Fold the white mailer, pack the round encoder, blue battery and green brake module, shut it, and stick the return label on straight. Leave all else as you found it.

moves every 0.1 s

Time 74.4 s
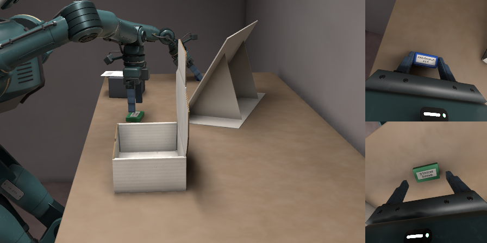C518 R465617638500600500512500599096e440543570 L520625768563578507511500401059e413568750

R499511502
R498521503
R498521502
R499515500
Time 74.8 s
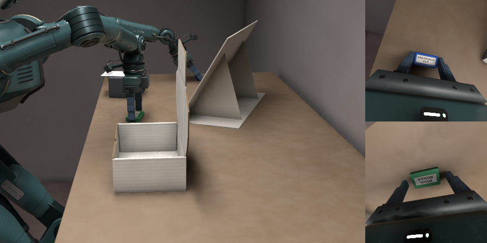C518 R464623639500600500512500599096e441546571 L520625768563578507511500401059e413568750

R499508500
R500503500500499500500
hold
R500500500500500500460
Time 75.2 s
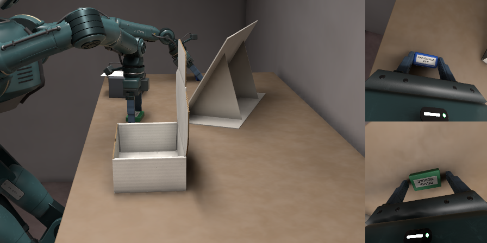C518 R464625639500600500512500599096e442547572 L520625768563578507511500401059e413568750

R500500500500500500460
R500500500500500500460
R500500500500500500460
R500500500500500500460
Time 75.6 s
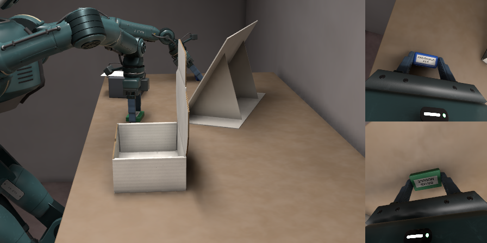C518 R464625639500600500512500599069e442547572 L520625768563578507511500401059e413568750

R500500500500500500490
R500500500500500500490
R500500500500500500490
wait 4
R497478498501504500500 L500481500
R492455495502508500500 L500462500
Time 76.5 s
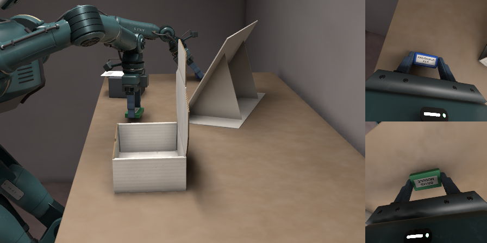C518 R463619639500600501516499599069e441546571 L520620768563578507511500401059e412567750

R486446490503511499500e484469479 L499453499
R482449487504513500500e481468476 L500454500
R480452486504514500500 L500456500
R481455487503513500500 L500458500
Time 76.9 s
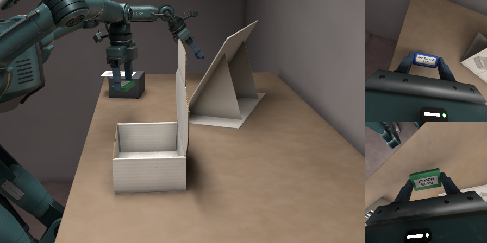C518 R455597633502600507534493594069e433532560 L520600768563578507511500401059e411560749

R488472492502508500500 L500474500
R496491497
R500500500
hold
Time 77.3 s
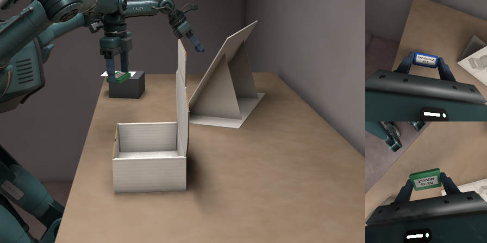C518 R453593632502600508539492592069e430529556 L520596768562578507511500401059e412558749

hold
B500498500
B500495501
B500492501
B500489502
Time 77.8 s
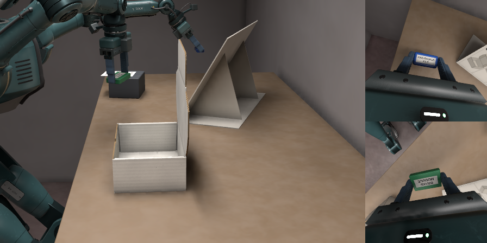C518 R453592630502600507538492592069e430529555 L520596766563578507511500401059e412558747

B500485502
B501482503
B501479503
B500477503
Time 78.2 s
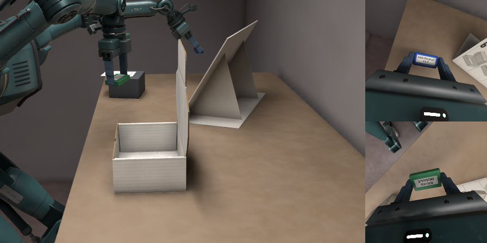C518 R453592624502600508538492592069e431529548 L519596761563578507512500401059e411558740

B500474504
B501472504
B501469504
B501467505
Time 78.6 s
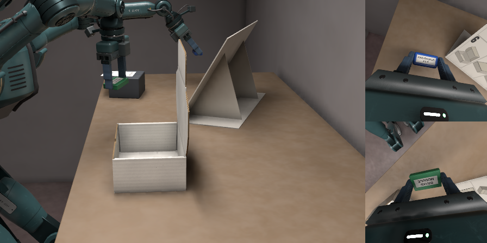C518 R454593612502600507537492593069e432529536 L517596750562578508513500401059e410558728

B500466505
B500465505
B501463506
B501461506
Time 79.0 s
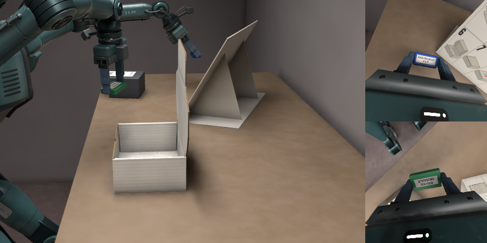C518 R454592600502600508535492593069e434529522 L515596739562578509515500401059e408558713

B501461505
B501461505
B501461506
B501461506
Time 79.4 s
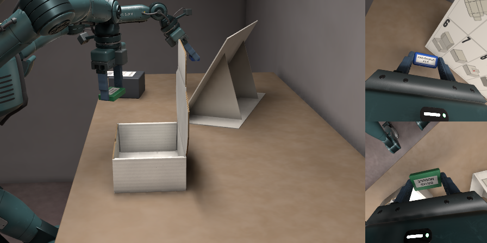C518 R454593583502600508533492594069e436529506 L514596722562578510517500401059e407558697

B501462506
B501462506
B501464505
B500465505
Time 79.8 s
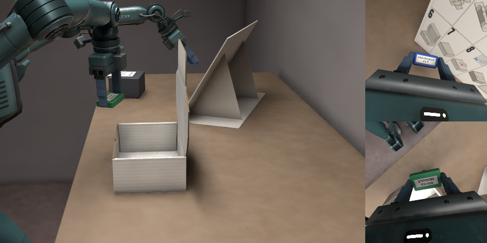C518 R455593570502600508532492594069e438529491 L512596710562578511518500402059e406558682

B500466505
B501468505
B501471504
B501474504
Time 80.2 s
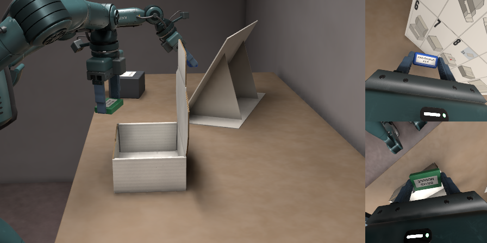C518 R456593555502600508530492595069e440529478 L511596697562578512520500402059e405558668

B500476504
B500478503
B500481502
B500484502
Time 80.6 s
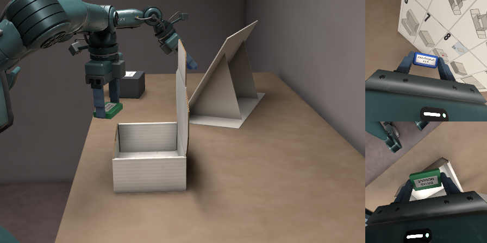C518 R457592546502600508530492595069e441529470 L510596688562578513521500402059e404558659

B500487502
B501491502
B501494501
hold
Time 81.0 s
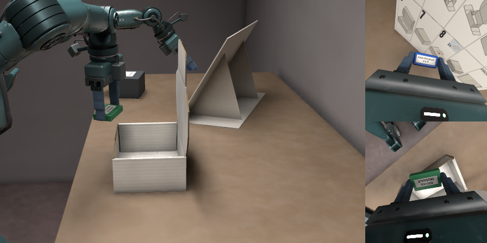C518 R457593543502600508529492595069e442529466 L510596685562578513521500402059e404558655

hold
hold
hold
hold
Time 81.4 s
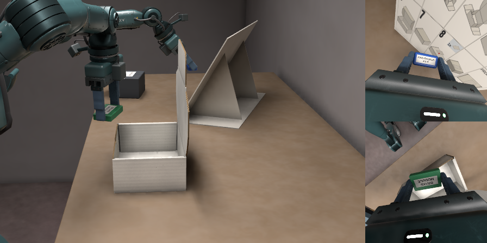C518 R457593543502600508529492595069e442529466 L510596685562578513521500402059e404558655

R500500479 L491495482503513500500
R500500459 L483491463507526500500
R500499449 L477491452509533500500
R500499451e487504455 L476496450509535500500
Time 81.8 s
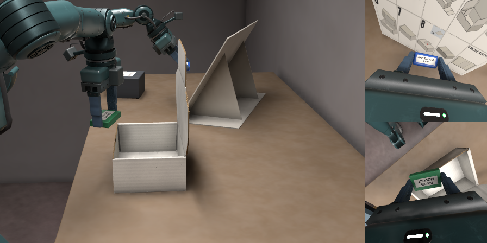C518 R457593531502600508529491595069e440530451 L505594675564577503496507400059e395560659

R501500452e484505457 L475501450509536500500
R500500451e482508457 L474500449509536500500
R500500450e480512457 L474500448509536501500
R501499451e479514460 L474500449509536501500
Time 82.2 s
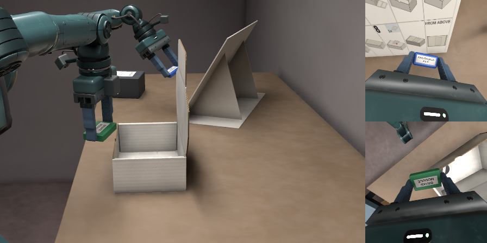C518 R458593510502600508529492595069e432534432 L494593653559578481447520418059e387563662

R501499451e477516462 L473501450509537500500
R500500451e475517464 L472500450509537500500
R500500452 L472500451509536501500
R501499451 L472501451509536501500
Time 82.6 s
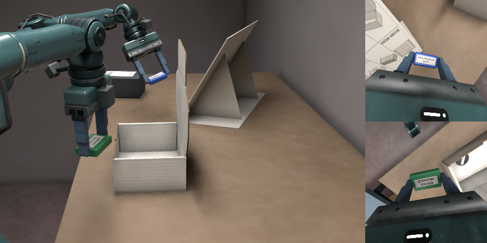C518 R458592489502600508529491595069e421542416 L483594632544583465413529460059e386563662

R501500451499500501500 L474501451509536500500
R500500455 L476501450509536500500e515488494
R500500472 L481501449510536501500
R501499490 L487501449510536501500
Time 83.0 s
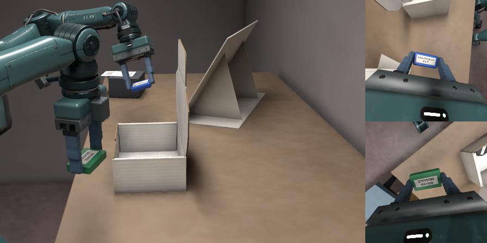C518 R458593468501600508529492595069e412551406 L471594607519589459407530521059e392558660

R501499499 L493501450509535501500
L498501450509535500500
R500500500 L501500450509535500500e544480469
L502500451509535500500
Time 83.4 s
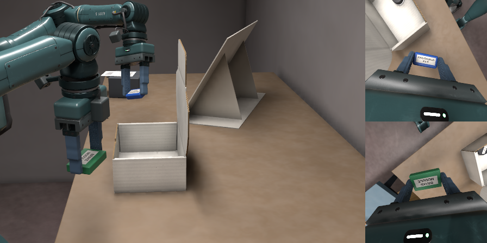C518 R458592468501600507529493595069e412551406 L469595588501594466428524565059e411551649

L503500452509535500500
L503501452509535500500
L504501451509535500500
L504502453509534500500e533490445
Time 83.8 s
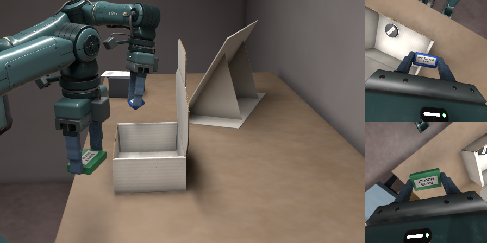C518 R458593468501600507529493595069e412551406 L470595564485598486478511597059e429546629

L504509457509533499500
L504515465508529499500
L502511480504518500500
L501504494
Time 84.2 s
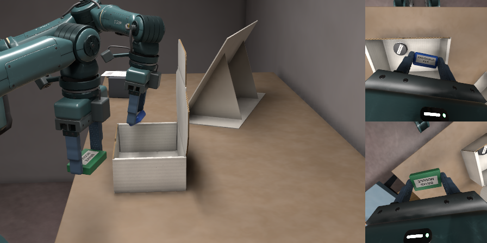C518 R458593468501600507529493595069e412551406 L472599549483598503518500598059e438545610

L500500500
hold
L500503500
L499521500
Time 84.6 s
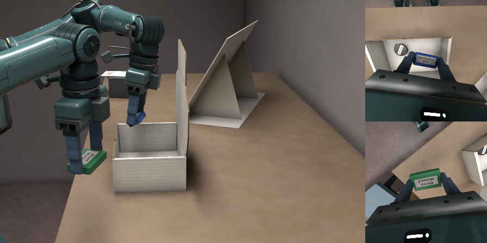C518 R458593468501600507529492595069e412551406 L472600549483599503519500598059e438546610

L497541501501499500500
L498550501e506519503
L499547500e506518500
L500536500
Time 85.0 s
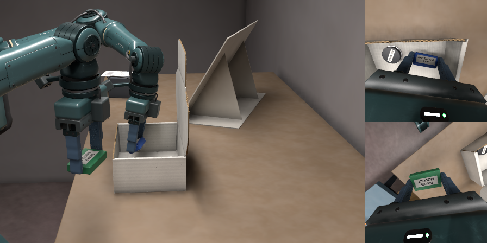C518 R458592468501600507529492595069e412551406 L471617549483598504518499598059e441553611

L500523500
L500511500
L500507500500500500511
hold
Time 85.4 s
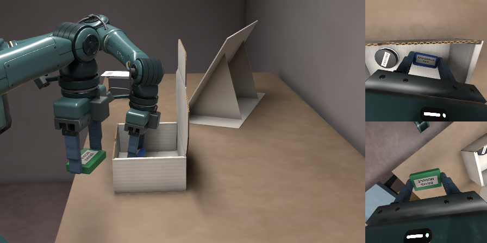C518 R458592468502600507529492595069e412551406 L471624549483598504518500598063e442556611

hold
hold
hold
hold
hold
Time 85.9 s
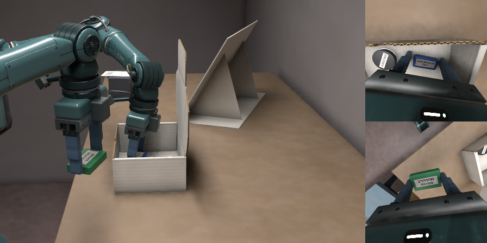C518 R458593468501600507529492595069e412551406 L471625549483598504518500598070e442557611

hold
hold
L500499501
hold
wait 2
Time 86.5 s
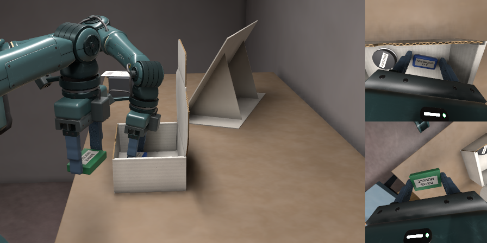C518 R458593468501600507529493595069e412551406 L471625549483598504518500598070e442557611

R508501520500497500500 L500476499
R515503539499494500500e529477526 L499453500499499500500
R518504548498493500500e535474535 L498444503499495499500
R518504548499493499500e534480537 L496447508499489499500
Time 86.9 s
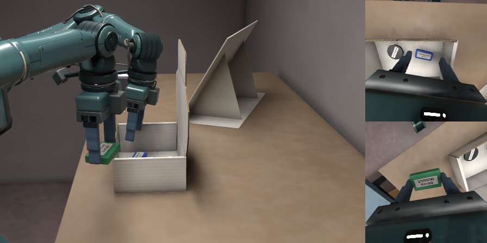C518 R464594484500600505521495598069e422543416 L470606550484599502513500599070e439549612

R518504547499493499500e533485538 L490455519498483498500
R518504547499493500500e531488541 L484467533497480498500
R517504548499493500500e529491543 L480481543496479497500
R518504547499493500500e526494544 L477492547497479497500
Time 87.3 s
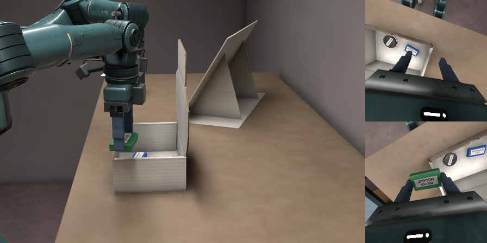C518 R471595502500600503512497599069e436538434 L465594563488599494487505599070e428543628

R518503547499493499500e524497545 L476497549497479498500
R517504547499494499500e521500546 L477498549497478498500
R517504547499493500500e518502547 L478499549497478498500
R518504547499493500500e516505549 L477499550497478498500
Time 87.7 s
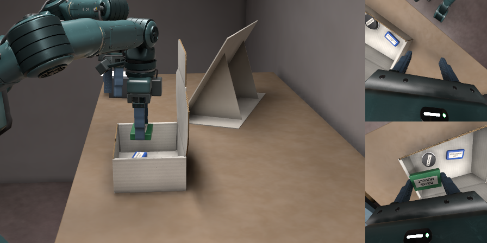C518 R479597525499600501500499600069e445538455 L454593587497599486452511587070e408547649

R518503546499493499500e513507550 L477498549497479498500
R517503543499494499500e509508548 L479498546497480498500
R511502527500496499500 L487499529499488499500
R504501509 L496500510500496500500
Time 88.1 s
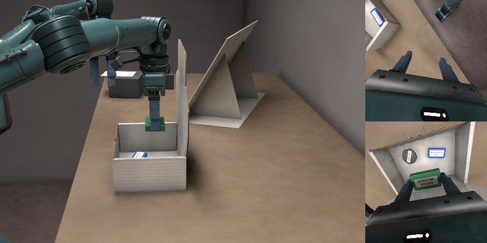C518 R485598539500600500493500600069e450541473 L446592602503598482434516573070e389556660

hold
hold
R500522499
R500545498
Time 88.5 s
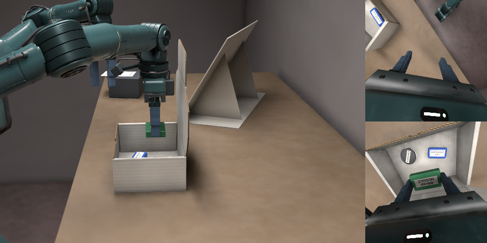C518 R485605539500600500493500600069e450542473 L446592602503598482434515573070e389556660

R500553498
R500546500
R500534500
R500523500e503508503
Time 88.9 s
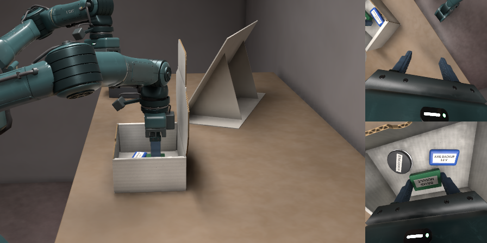C518 R485623539500600500493500600069e454551472 L447592602503598482434515573070e389556660

R500511500
R499503500500499500511
hold
hold
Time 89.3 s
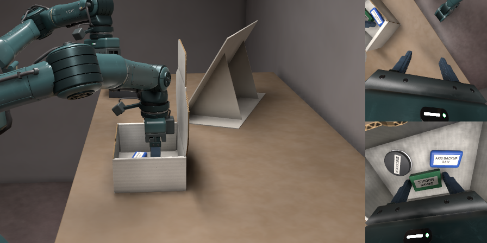C518 R485625539500600500492500600080e454552473 L447592602503598482434515573070e389556660

hold
hold
hold
R502477501503501495500 L518493493493491504460
R503454501507502490460 L537486486487481509500
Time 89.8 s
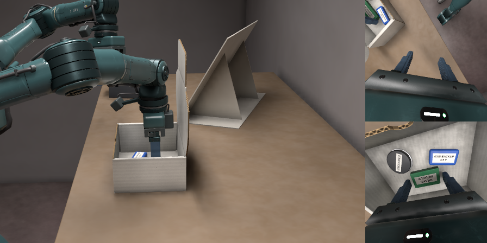C518 R485622539503600502493498600080e453550472 L449591601502598479430517569065e391555659

R501444499510506492460 L545483483484477511500e531484484
R498447494511512499460 L545483483484477510500
R493452483513517503463e485482463 L546483484483477509500
R488460471514519505500e481486451 L546483483483477510500
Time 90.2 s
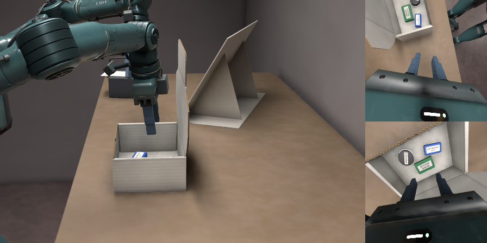C518 R483596534510598520512479597044e447540458 L472583593498588453407515533030e404550652

R484470462514519507500e479495445 L545482483484477510500
R482476458513520509500e476502442 L546482484484477510500
R481480455512520510500e472507444 L547482485484477509500
R481482454512519510500e469510447 L544483486485479509500
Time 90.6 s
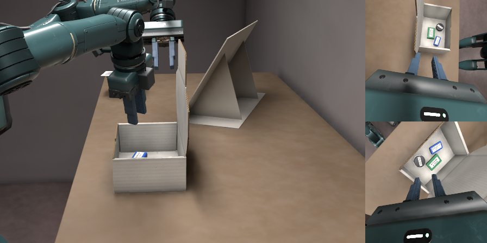C518 R476586515506593536543465583030e437539434 L492575586505575434400504497030e416549644

R481482453511519511500e466513450 L528490491490486506500
R483481454510519512500e465515457 L509497496
R487481454510520513500e467517464
R496481455510521515500e472516472
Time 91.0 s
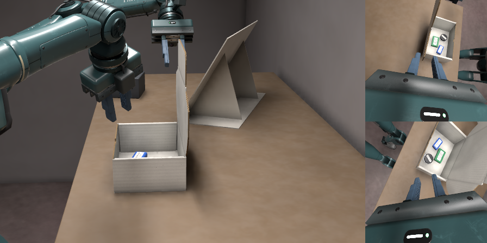C518 R469577495503587550571463560030e422546414 L496573585508571430401500489030e420549641

R519486470510520516500
R541491488510520517500
R552497502510521518500
R554499509510522519500
